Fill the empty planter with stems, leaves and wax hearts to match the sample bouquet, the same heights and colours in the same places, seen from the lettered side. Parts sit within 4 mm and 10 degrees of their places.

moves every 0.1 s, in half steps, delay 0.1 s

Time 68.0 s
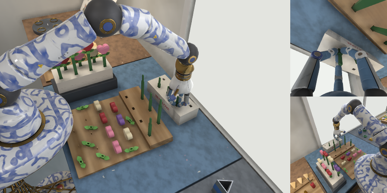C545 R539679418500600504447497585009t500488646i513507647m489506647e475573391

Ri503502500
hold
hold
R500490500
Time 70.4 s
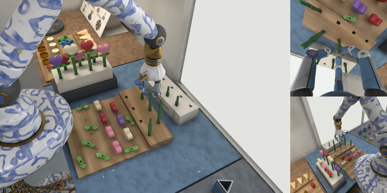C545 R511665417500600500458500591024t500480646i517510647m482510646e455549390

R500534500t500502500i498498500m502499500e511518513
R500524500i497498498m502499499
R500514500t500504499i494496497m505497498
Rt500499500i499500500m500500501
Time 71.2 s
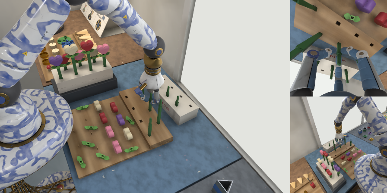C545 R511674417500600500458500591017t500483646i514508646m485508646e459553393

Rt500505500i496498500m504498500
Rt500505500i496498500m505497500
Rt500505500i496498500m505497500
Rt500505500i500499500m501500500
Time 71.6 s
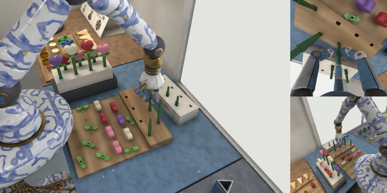C545 R511674417500600500458500591009t500488647i511506647m489506647e459553393

Rt500501499i498499499m503499498
Rt500503498i494497497m507497496
Rt500503498i492496496m508496496
hold
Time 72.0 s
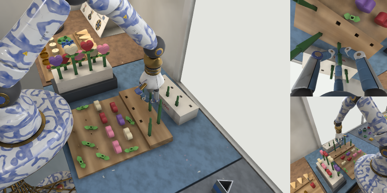C545 R511674417500600500458500591006t500490646i510505647m490506647e459553393

Ri493498497
hold
hold
R500482500
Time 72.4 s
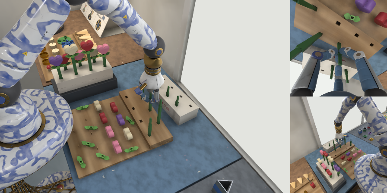C545 R511674417500600500458500591005t500490646i510505647m490505647e459553393

R500462500
R501444504
R505434513
R513426534500498502500
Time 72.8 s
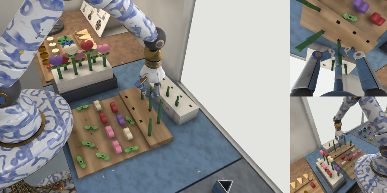C545 R511664418500600500458500591005t500490646i510505647m490505647e455550391

R522424554500496502500
R529432570500494500500
R533446579500494500500
R535460588500494500500
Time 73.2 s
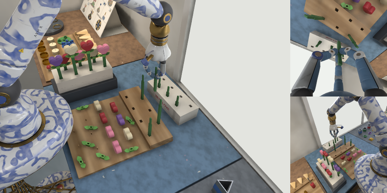C545 R516649430500600500455500589005t500490646i510505647m490505647e453549393

R538472593500494500500
R536494592500494498500
R535514588500494498500
R529540572
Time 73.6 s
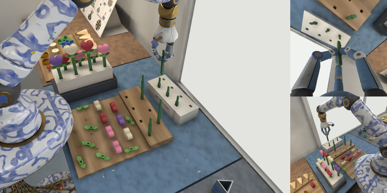C545 R524645450500600499450500587005t500490646i510505647m490505647e459560403

R523560552502498500500t500502499i492499496m507498497
R514562530502498498500
R506554512
R502530502
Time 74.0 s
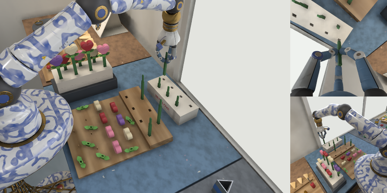C545 R528656460500600500449500586005t500490646i509506646m490505647e465575412

R500510500
hold
hold
hold
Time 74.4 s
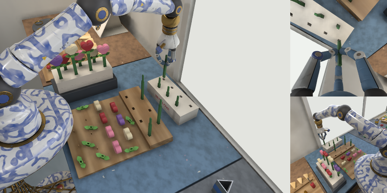C545 R528659461500600500449500586005t500490646i509506646m490505647e466577412

R500506498502494498500
R500514498504488499500
R500516498504492499500
R500516500
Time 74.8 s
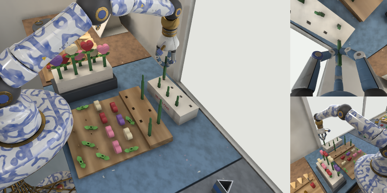C545 R528661460501600502445499583005t500490646i509506646m490505647e466576411

R498518500
R500522500
R500526500
R500528500
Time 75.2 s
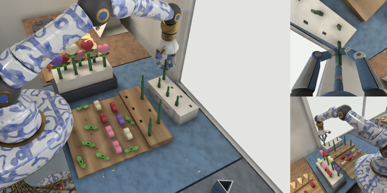C545 R528666460501600503444498583005t500490646i509506646m490505647e467577411

R500526500m508499497
R498522500
R500512500t500501499
hold
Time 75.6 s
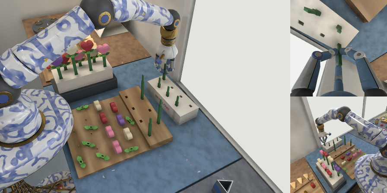C545 R528671460501600503444498583005t500491646i509506646m490506647e467579412

Ri493499497
hold
Ri495499498m506499498
Rt500501500i498500499m502499499
Rt500499500i501500500m499500500
Rt500498500i501501500m499501500
Rt500497500i501501500m498501500
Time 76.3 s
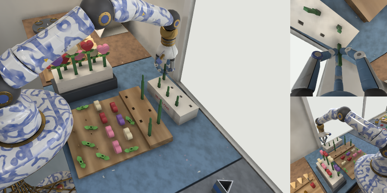C545 R528671460501600503444498583007t500490646i510506646m489506647e468580412

Rt500497500i502502500m498502500
Rt500494500i505503500m495504500
hold
Rt500495500
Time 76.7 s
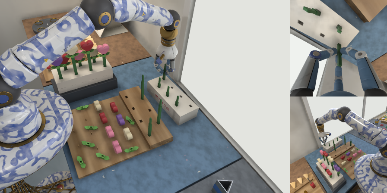C545 R528671460501600503444498583013t500486646i513508646m487508647e468580412

Rt500498501m499501500
R500496500t500499501
R500480500
R498462498
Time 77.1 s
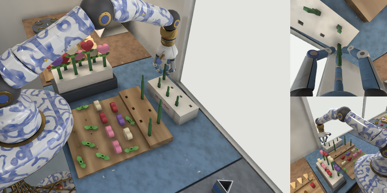C545 R528671460501600503444498583021t500482647i516509646m484510647e468580412

R497444495
R496430489t500498500i502501500m499500499
R492434465
R485444439500504502500
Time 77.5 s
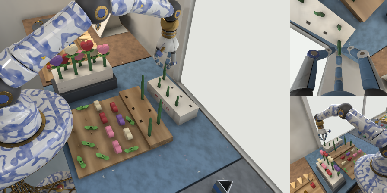C545 R528659459501600503444498583022t500481647i516510646m484510647e465573410

R481458420500506502500e471430458
R476470408498506502500
R473478402498506502500
R474486398498506502500
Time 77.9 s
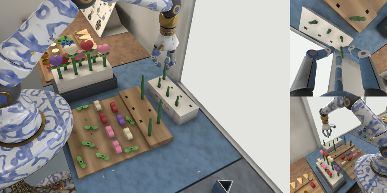C545 R524650443501600503447498585024t500480647i518510647m483510646e459558400

R476492398498506502500
R476498400498506502500
R474502398498506502500
R474508400498506502500
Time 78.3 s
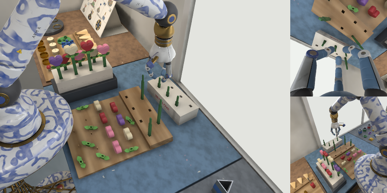C545 R518648421501600502451499587024t500480647i518510647m483510646e452547389

R476514400498506502500
R477520402498506502500
R476530406497506503500
R480538417498504502500
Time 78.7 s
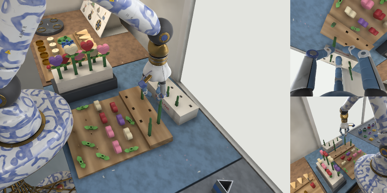C545 R513651398501600501455499590024t500480647i518510647m483510646e448541380

R485544441
R491542467
R497526487
hold
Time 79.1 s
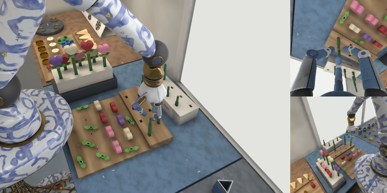C545 R509660385500600500457500590024t500480647i518510647m483510646e450542375

hold
hold
R502510502500502500500
R502520502
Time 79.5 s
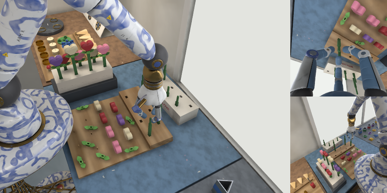C545 R509661385500600500457500590024t500480647i518510647m483510646e451542375

R502534500
R500542500
R500542500
R500534500500500500500t500503500i498499500m502499500
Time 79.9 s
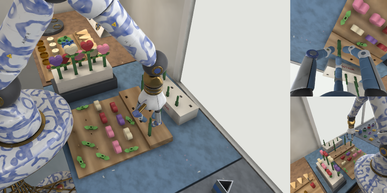C545 R509668385500600500458500591024t500480647i518510647m483510646e455545376

R500524500t500503499i497498499m503499499
R500514500t500505498i494497498m505497498
R500506500t500501500i499499500m501500500
Rt500503499i496498499m503498499
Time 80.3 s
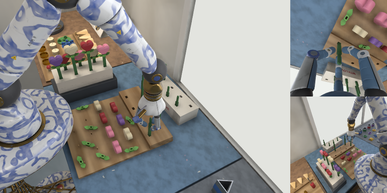C545 R509674385500600500458500591019t500483646i515509646m485509645e458548377

Rt500499501i501501501m499501501
Rt500501499i498499499m501499499
Rt500500501i500500501m499500501
Rt500503501i498498501m502499501
hold
Rt500505500i496498500m503498500
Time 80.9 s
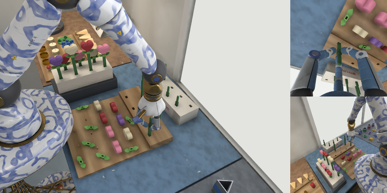C545 R509674385500600500458500591014t500485647i513507647m487508646e458548377

Rt500505500i495498500m504498500
Rt500505500i495498500m504498500
Rt500501500i499499500m501500500
Rt500503498i495497497m504497497
